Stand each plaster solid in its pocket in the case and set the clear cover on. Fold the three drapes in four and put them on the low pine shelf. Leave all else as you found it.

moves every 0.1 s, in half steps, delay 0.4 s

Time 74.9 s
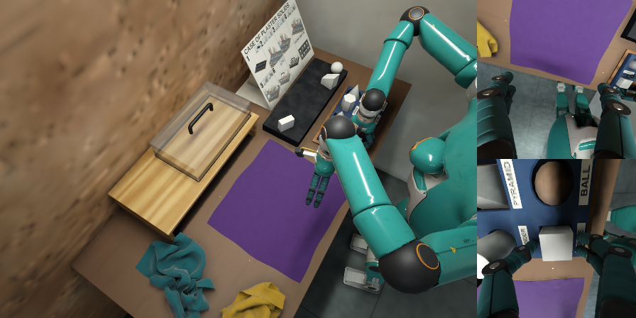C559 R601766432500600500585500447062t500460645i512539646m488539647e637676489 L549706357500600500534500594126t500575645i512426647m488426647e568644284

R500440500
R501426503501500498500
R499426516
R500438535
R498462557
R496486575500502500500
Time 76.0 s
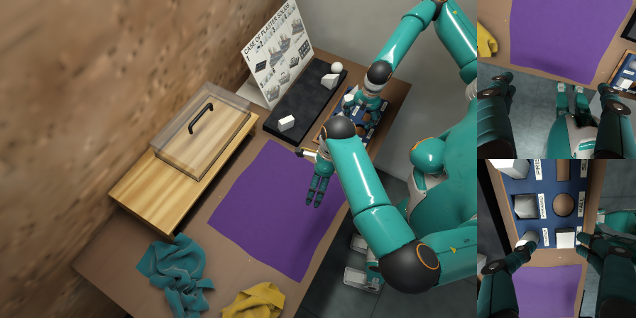C559 R601744444501600500585499447062t500460645i512539646m488539647e652664494 L549706357500600500534500594126t500575645i512426647m488426647e568644284

R496500582
R496498582503502499500
R495498584
R496498582
R498498583
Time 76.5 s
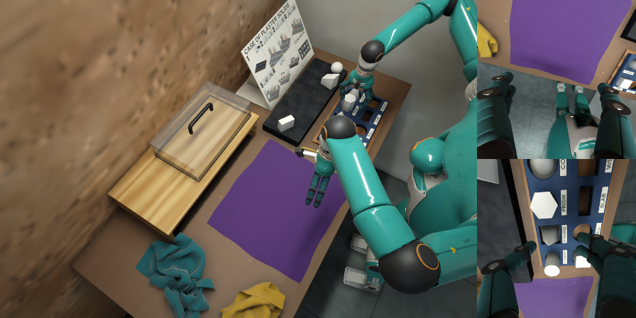C559 R600744468500600499584499446062t500460645i512539646m488539647e665663497 L549706357500600500534500594126t500575645i512426647m488426647e568644284

R497498585502502501500
R495500584
R495498584
R496498582e491500499
R496498582
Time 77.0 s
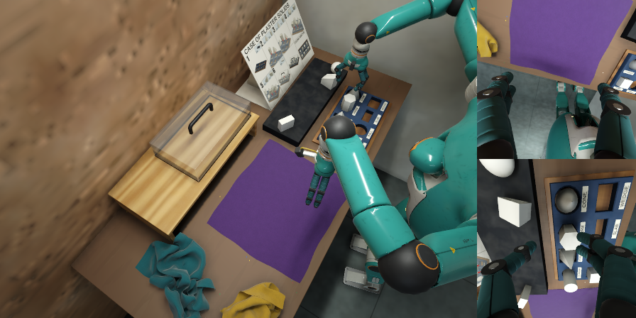C559 R600743491501600500584499445062t500460645i512539646m488539647e670664498 L549706357500600500534500594126t500575645i512426647m488426647e568644284

R496500582502502501500
R498512579
R497526569
R499552544
R499570516
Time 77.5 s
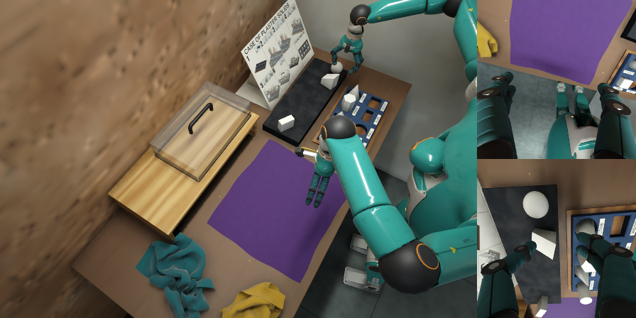C559 R599742514500600500583499445062t500460645i512539646m488539647e669665498 L549706357500600500534500594126t500575645i512426647m488426647e568644284

R498564503
R500546500
R500524500
R500508500500502500500
hold
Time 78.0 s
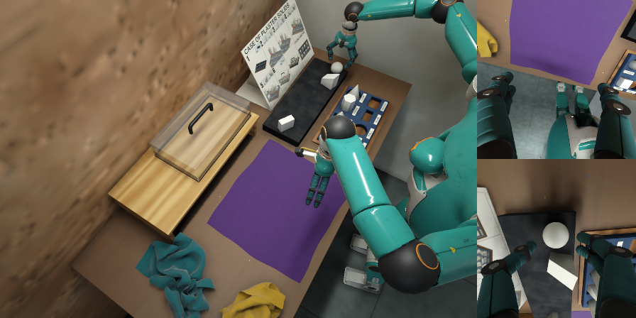C559 R599753528500600500583499444062t500460645i512539646m488539647e663672498 L549706357500600500534500594126t500575645i512426647m488426647e568644284

hold
Rt500504500i500496500m500496500
Rt500505500i500495500m500495500
Rt500505500m500495500
Rt500505500i500495500m500495500
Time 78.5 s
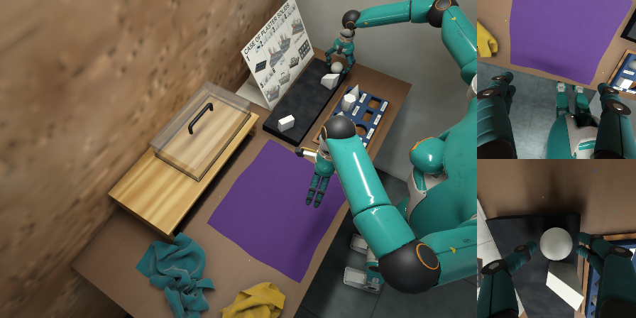C559 R599759528500600500582500443062t500460645i512539646m488539647e661675498 L549706357500600500534500594126t500575645i512426647m488426647e568644284

Rt500505500i500495500m500495500
Rt500505500i500495500m500495500
Rt500499500i500495500m500495500
Ri500501500m500499500
Rt500507498i500496499m500496499
Rt500516497i500492498m500492498
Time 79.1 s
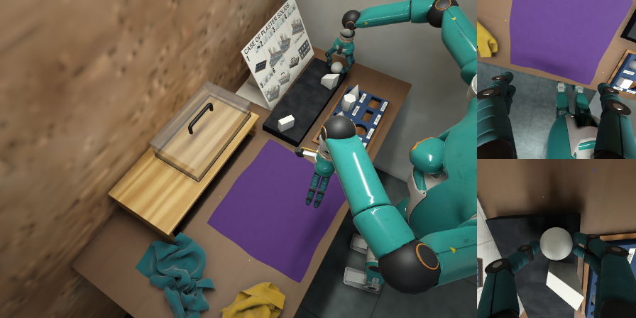C559 R599759528500600500582500443049t500466645i512533646m488532647e661675498 L549706357500600500534500594126t500575645i512426647m488426647e568644284

Rt500520495i500487497m500488497
Rm500487497
Rt500518495i500486497m500486497
hold
hold
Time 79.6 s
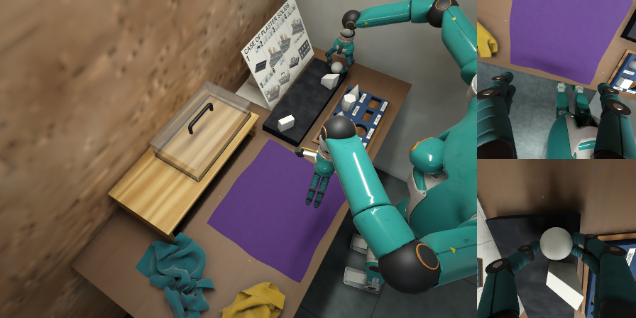C559 R599759528500600500582500443045t500468645i512530646m488530647e661675498 L549706357500600500534500594126t500575645i512426647m488426647e568644284

R501486498
R500470500
R499450502
R501438498
R504436486
R505444473
R508464456500498500500
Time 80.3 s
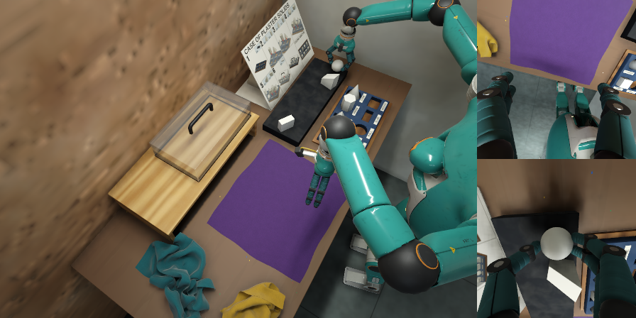C559 R599755528500600500582500443044t500469645i512530646m488529647e662673498 L549706357500600500534500594126t500575645i512426647m488426647e568644284

R511484441e527476498
R513496433
R511498432
R513502433498498499500
R512500435
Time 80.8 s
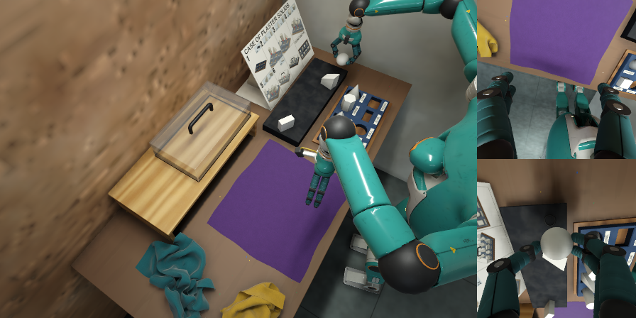C559 R600742522500600500583500444044t500469645i512530646m488529647e668667498 L549706357500600500534500594126t500575645i512426647m488426647e568644284

R512500435
R513498433
R511498432500498500500
R510500434
R513500433
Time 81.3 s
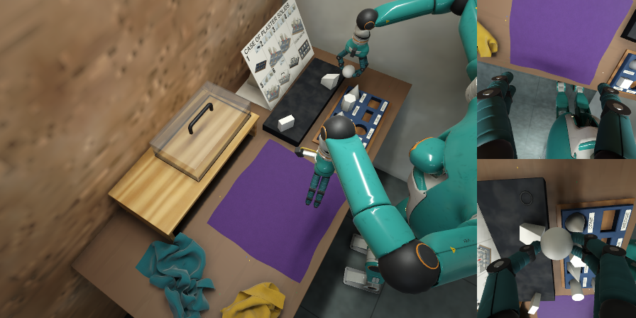C559 R603741502500600500583500445044t500469645i512530646m488529647e674663498 L549706357500600500534500594126t500575645i512426647m488426647e568644284

R513500433
R513500433498498499500
R512500435
R512500435
R513500433e482494498
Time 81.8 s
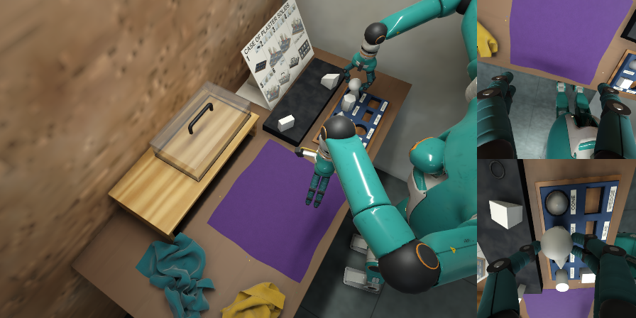C559 R607741484500600501584501445044t500469645i512530646m488529647e676662498 L549706357500600500534500594126t500575645i512426647m488426647e568644284

R515500434e480492497
R514500436
R511504436497498501500
R512518439
R508536456
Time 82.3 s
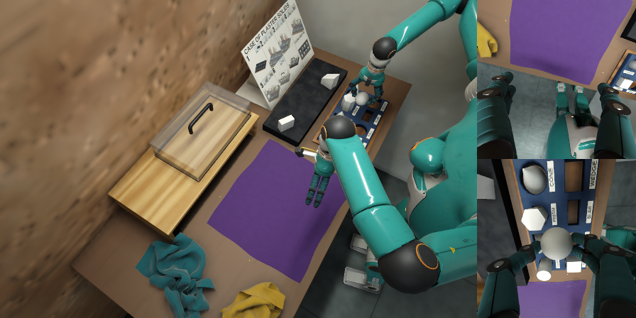C559 R610742465500600501584500446044t500469645i512530646m488529647e673661497 L549706357500600500534500594126t500575645i512426647m488426647e568644284

R504554474
R503564488
R502564497
R500550500
R500536500
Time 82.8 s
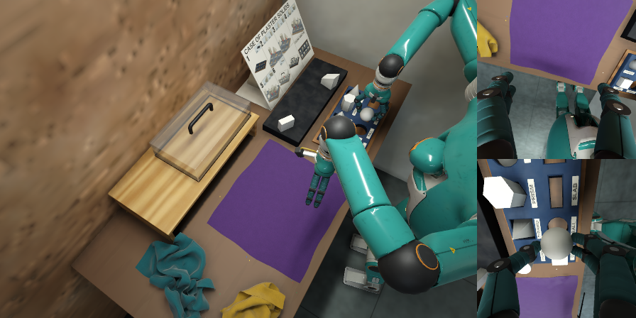C559 R612747451500600500585500447044t500469645i512530646m488529647e665663497 L549706357500600500534500594126t500575645i512426647m488426647e568644284

R500518500
hold
R500500500
hold
hold
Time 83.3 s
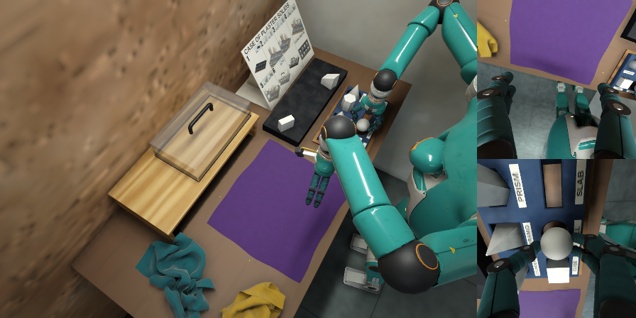C559 R613761450500600500585500447044t500469645i512530646m488529647e660671498 L549706357500600500534500594126t500575645i512426647m488426647e568644284

R500504500
R500508500
R500508500e493498496
R500508500
R499508502
R502512501
R497508501502498501500
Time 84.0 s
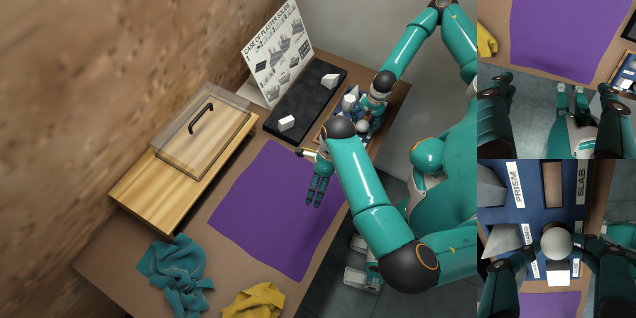C559 R613763450500600500585500447044t500469645i512530646m488529647e659672498 L549706357500600500534500594126t500575645i512426647m488426647e568644284

R500508500
R500510500
R500510500
hold
hold
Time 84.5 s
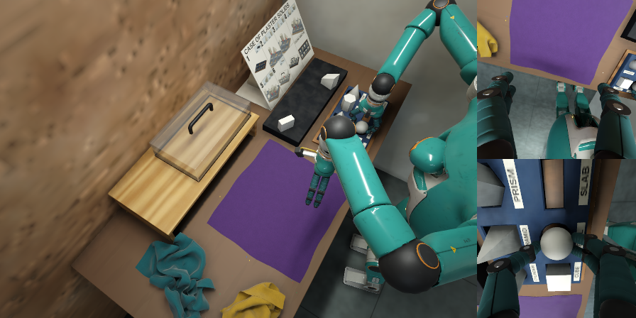C559 R612765450500600501585501447044t500469645i512530646m488529647e658672497 L549706357500600500534500594126t500575645i512426647m488426647e568644284

hold
Rt500509499i500493499m500493499
R500500500t500501500i500499500m500499500
Rt500499500i500501500m500501500
Rt500498500i500503500m500503500
Rt500498500i500503500m500504500
Rm500503500
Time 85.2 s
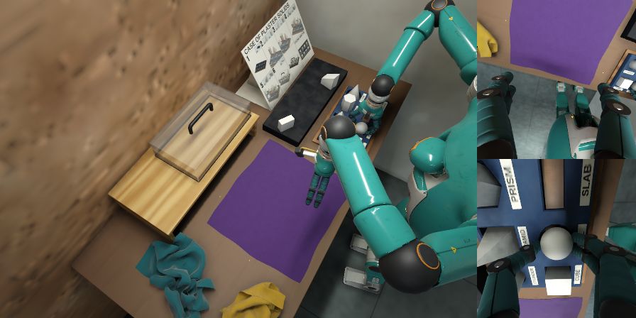C559 R612767450500600501585501447045t500468645i512530646m488530647e657673497 L549706357500600500534500594126t500575645i512426647m488426647e568644284

hold
Rm500502500
hold
hold
R500482500
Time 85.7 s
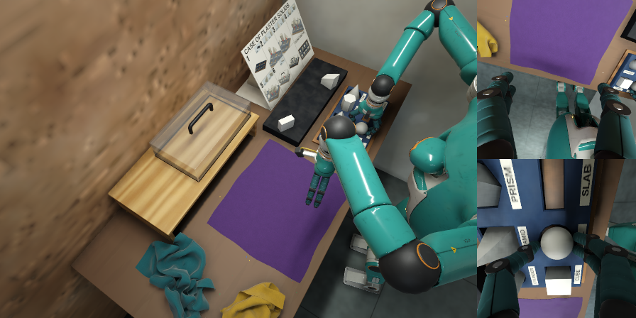C559 R612767450500600501585501447051t500465646i512533646m488533647e657673497 L549706357500600500534500594126t500575645i512426647m488426647e568644284

R500462500m500499500
R500444500i500501500m500501500
R499430502501502498500t500499500
R492424502m500501500
R478432501500502500500
R452458501500508500500e473480490
R431482502501516498500
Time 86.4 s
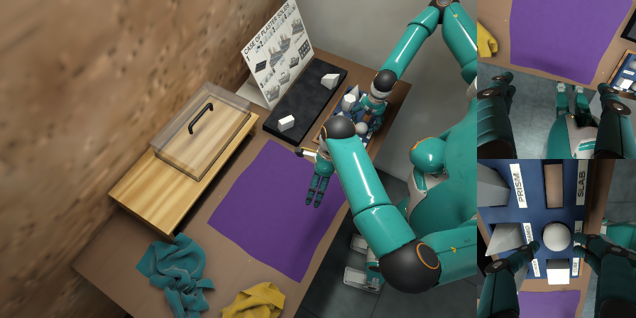C559 R612759450500600501585501447052t500465646i512534646m488534647e660669497 L549706357500600500534500594126t500575645i512426647m488426647e568644284

R419494502501518498500
R419498502500516500500
R421500503499516502500
R421502503499516502500
R419502502500516500500
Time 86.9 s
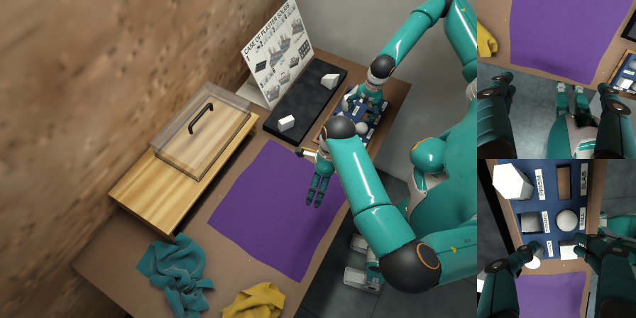C559 R603745450500600501581500441053t500464646i512534646m488535647e656663495 L549706357500600500534500594126t500575645i512426647m488426647e568644284

R419500502500516500500e441506470
R419500502500516500500
R419500502501516503500
R420500500501516503500
R421500503502516501500
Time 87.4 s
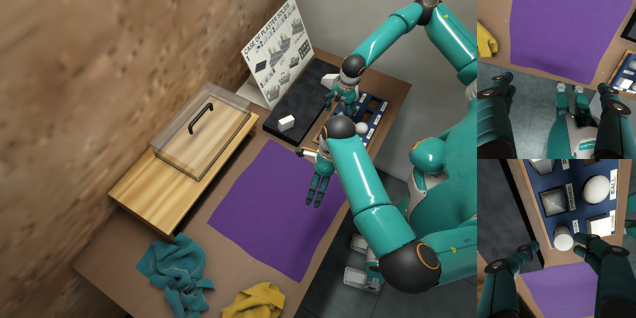C559 R581745451501600501571500430053t500464646i512534646m488535647e640667490 L549706357500600500534500594126t500575645i512426647m488426647e568644284

R419500502500516500500
R419502502499516502500
R419504502501516503500
R423510502502516501500
R443534500502512501500
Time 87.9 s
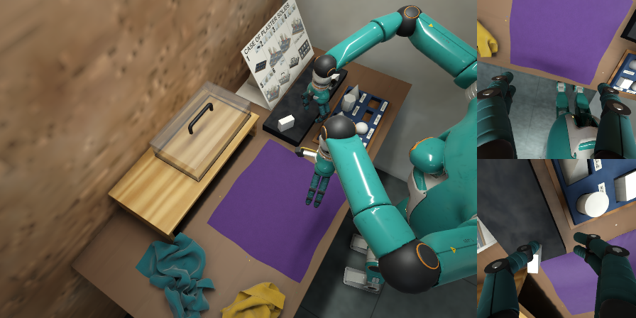C559 R558745452501600501559500419053t500464646i512534646m488535647e624670480 L549706357500600500534500594126t500575645i512426647m488426647e568644284

R467556501502508501500
R485556502
R494542501499500502500
R500524500
hold
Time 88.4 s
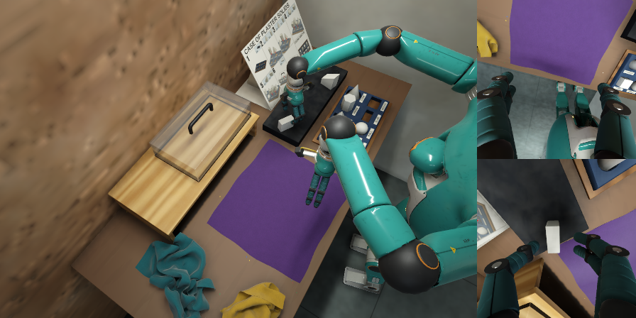C559 R538748452501600500547499412053t500464646i512534646m488535647e610677465 L549706357500600500534500594126t500575645i512426647m488426647e568644284

hold
hold
Rt500505500i500495500m500495500
hold
Rt500505500m500495500
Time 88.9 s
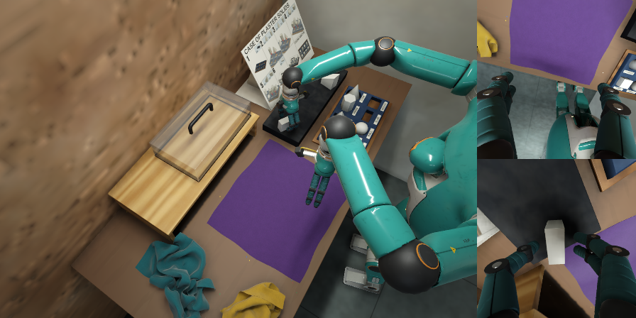C559 R536758452501600500546499411053t500464646i512534646m488535647e608683462 L549706357500600500534500594126t500575645i512426647m488426647e568644284

Rt500505500i500495500m500495500
Rt500505500i500495500m500495500
Rt500505500m500495500
Rt500505500i500496500m500495500
Rt500505500i500496500m500495500
Rt500505500i500496500m500495500
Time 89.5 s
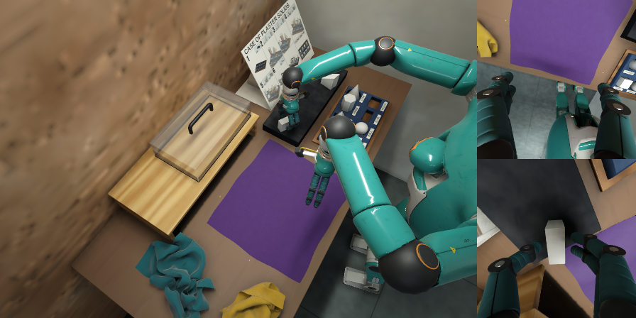C559 R536757452501600500546500411042t500470646i512529646m488530647e608683462 L549706357500600500534500594126t500575645i512426647m488426647e568644284

Rt500505500i500496500m500495500
Rt500505500i500496500m500495500
Rt500501500i500496500m500495500
Rt500499500i500496501m500500499
Rt500505498i500498499m500497498
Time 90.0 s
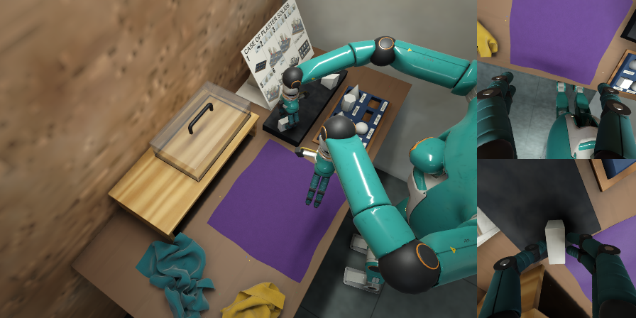C559 R536757452501600500546500411028t500478646i512523646m488522647e608683462 L549706357500600500534500594126t500575645i512426647m488426647e568644284

Rt500512496i500495498m500493498
Rt500517494i500491496m500489497
Rt500516494i500490497m500488497
Ri500489496m500487496
hold
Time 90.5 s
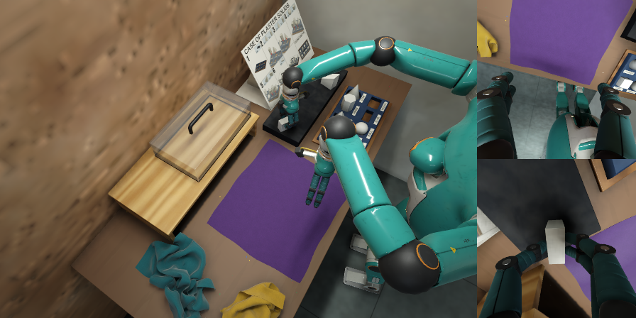C559 R536757452501600500546499411023t500479646i512519647m488519646e608683462 L549706357500600500534500594126t500575645i512426647m488426647e568644284

hold
R500484500
R500464500
R500442500
R504432500
R520434505500496500500
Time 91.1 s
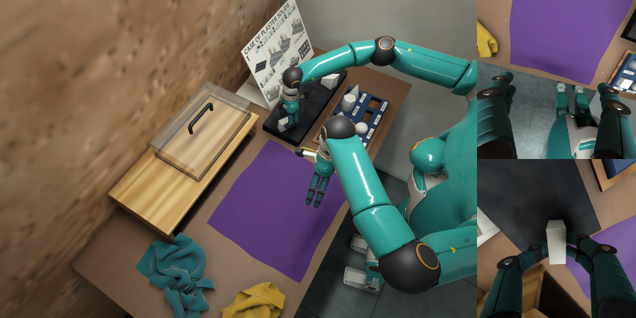C559 R536757452501600500546499411021t500481645i512519646m488519647e608683462 L549706357500600500534500594126t500575645i512426647m488426647e568644284

R542448507500492500500
R561472512500490500500
R572490514501488498500
R574500513501486498500e556478551
R574500513498486499500
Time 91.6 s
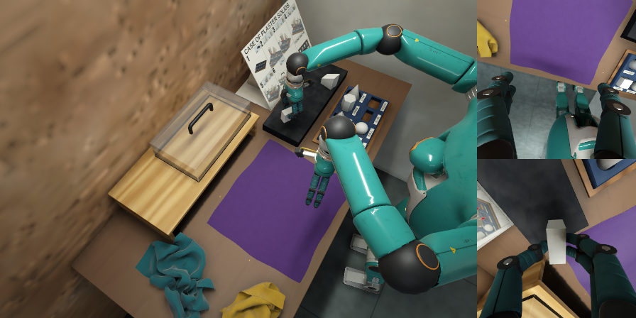C559 R539741452500600500548500412021t500481645i512519646m488519647e611674466 L549706357500600500534500594126t500575645i512426647m488426647e568644284

R576500514498486499500
R576502514498486499500
R574500513500486500500
R574500513501488498500
R574502513499488497500
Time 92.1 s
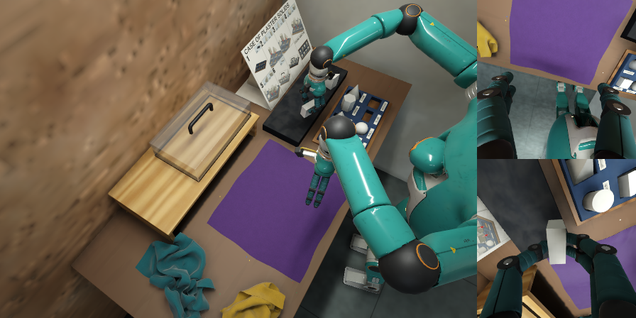C559 R559739456500600500558500419021t500481645i512519646m488519647e626667480 L549706357500600500534500594126t500575645i512426647m488426647e568644284

R573502515499486497500
R575500516500486500500
R576500514500486500500
R576500514499486497500
R574500513499486497500e565488512
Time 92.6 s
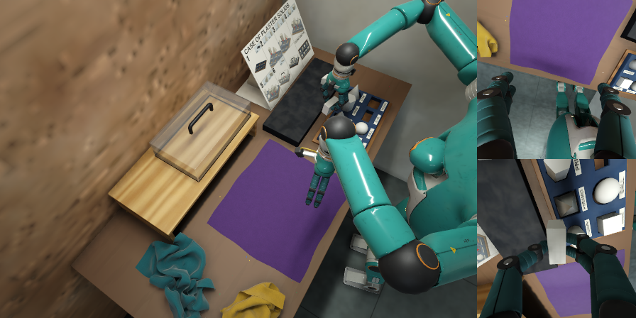C559 R580740460501600500568500427021t500481645i512519646m488519647e643665491 L549706357500600500534500594126t500575645i512426647m488426647e568644284

R574502513500488500500e570484508
R574502513500488500500
R573500515501486498500
R573504515501486498500
R565518512498488499500
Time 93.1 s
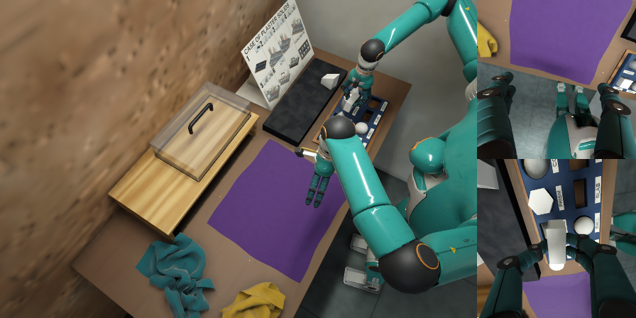C559 R601740463501600501577500437021t500481645i512519646m488519647e662663496 L549706357500600500534500594126t500575645i512426647m488426647e568644284

R556538509498490499500
R532556506
R511566502
R500558500
R498542499
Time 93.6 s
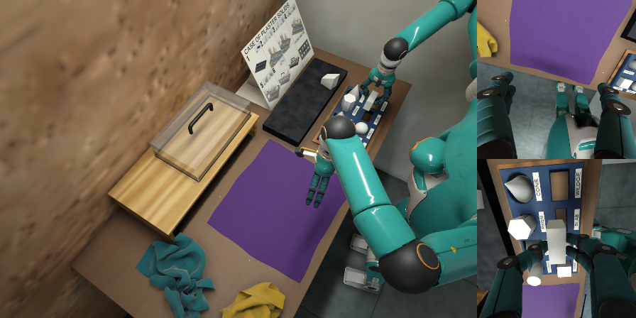C559 R620743467501600500584500446021t500481645i512519646m488519647e682661497 L549706357500600500534500594126t500575645i512426647m488426647e568644284

R501522498
hold
hold
hold
hold
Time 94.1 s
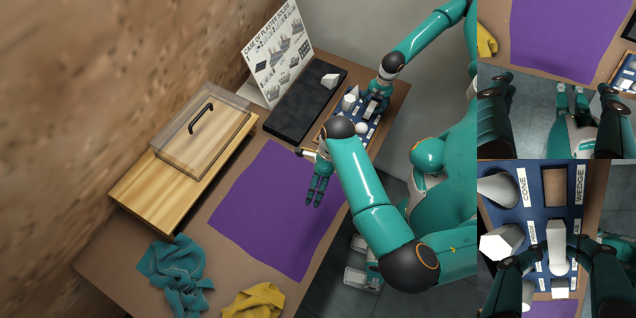C559 R623758468501600501585499447021t500481645i512519646m488519647e681665498 L549706357500600500534500594126t500575645i512426647m488426647e568644284

R499502502497498501500
R499506502496498500500
R502508501497500498500
R501508498
R500508500
R500510500
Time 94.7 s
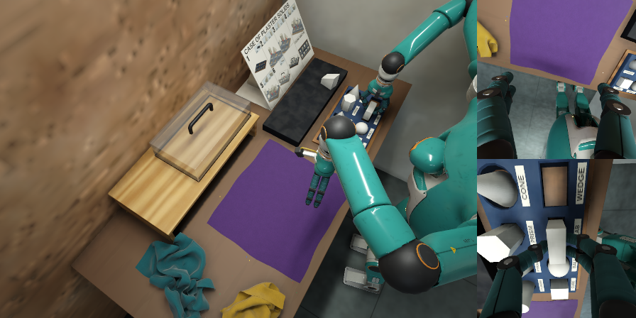C559 R623758468501600500585499448021t500481645i512519646m488519647e681665498 L549706357500600500534500594126t500575645i512426647m488426647e568644284

R500510500
R500510500
R500508500
R500508500
R500510500
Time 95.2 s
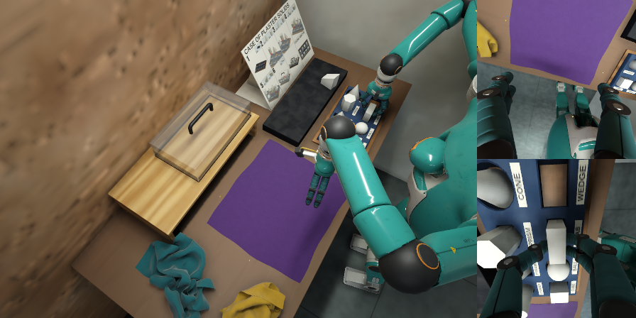C559 R623761468502600499585498448021t500481645i512519646m488519647e680666498 L549706357500600500534500594126t500575645i512426647m488426647e568644284

R501510498
R500510500
R500508500
R500504500
R500500500
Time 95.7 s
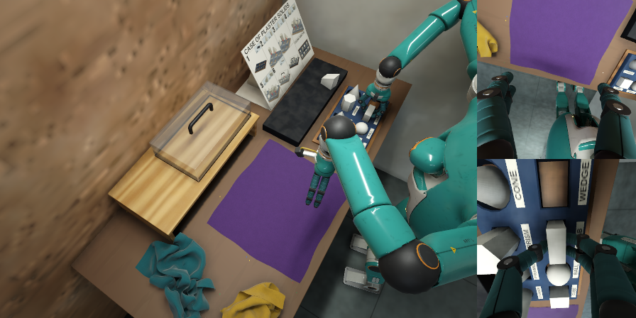C559 R623764468502600499585498448021t500481645i512519646m488519647e679667499 L549706357500600500534500594126t500575645i512426647m488426647e568644284

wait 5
Rt500512496i500490497m500490497
Rt500505499i500496499m500496499
Rt500499500i500501500m500501500
Rt500498500i500502500m500502500
Rt500497500i500503500m500503500
Rt500496500i500504500m500504500
Rt500494500i500506500m500506500
Ri500504500
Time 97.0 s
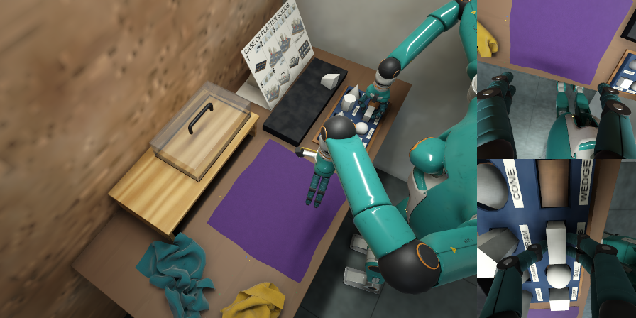C559 R623765468502600499585498448023t500480646i512520646m488520647e678668499 L549706357500600500534500594126t500575645i512426647m488426647e568644284

hold
Rt500498500
hold
hold
R500482500
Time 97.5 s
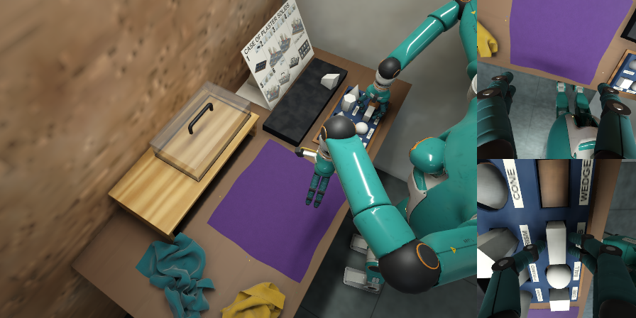C559 R623765468502600499585498448036t500473646i512526646m488527647e678668499 L549706357500600500534500594126t500575645i512426647m488426647e568644284

R500462500
R500440500
R501428503
R494436510500508500500
R489454514500514500500
R491476511
hold
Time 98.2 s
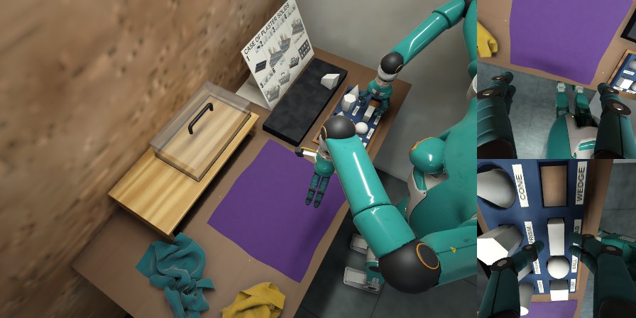C559 R623757467502600499585498448038t500472646i512526647m488527647e682665498 L549706357500600500534500594126t500575645i512426647m488426647e568644284

hold
R500500500500502500500
hold
hold
R492498509500514500500t500496500i500504500m500504500
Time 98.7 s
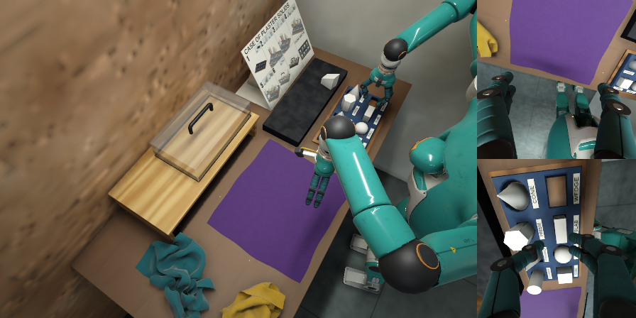C559 R622746470501600498582498443038t500472646i512526647m488527647e685662497 L549706357500600500534500594126t500575645i512426647m488426647e568644284

R484496518501528498500t500491500i500510500m500509500
R481496523501532498500i500509500
R480496525500532500500
R479498527500534500500
R477500526500534500500
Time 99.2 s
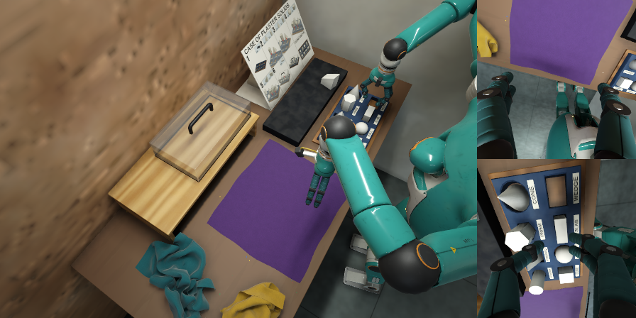C559 R621746470501600498579498439039t500471646i512527647m488528647e685662497 L549706357500600500534500594126t500575645i512426647m488426647e568644284

R477500526500532500500
R479498527500532500500
R479498527500532500500
R479498527500532500500
R477498526502532501500
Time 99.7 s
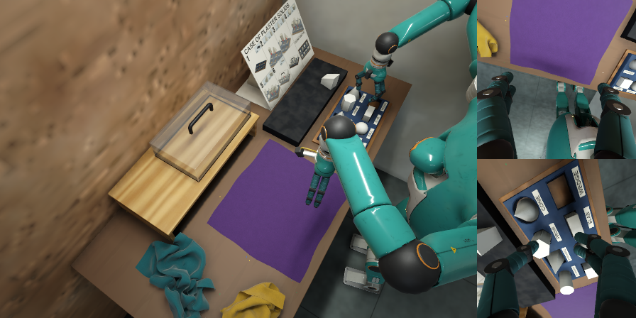C559 R615745477501600498556498417055t500463646i512536646m488536647e682663497 L549706357500600500534500594126t500575645i512426647m488426647e568644284

R478498524502532501500e484496499
R480498525500534500500
R479498527500534500500
R479500527500532500500
R477500526500532500500
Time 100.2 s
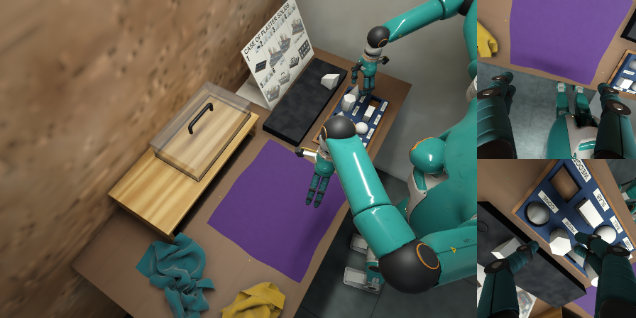C559 R609745485500600498528498404055t500463646i512536646m488536647e679664498 L549706357500600500534500594126t500575645i512426647m488426647e568644284

R478498524500532500500
R480498525502532501500
R479498527503532499500
R479498527501534498500
R477498526500534500500
